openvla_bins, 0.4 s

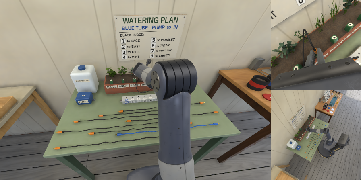R 81 -104 821, 25 3 97, 94 21 -25, 12. Base. Head -6 41. Camera 609, 0 -75 -66

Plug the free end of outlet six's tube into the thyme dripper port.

128 127 127 128 128 127 57 128 128 128 128 128
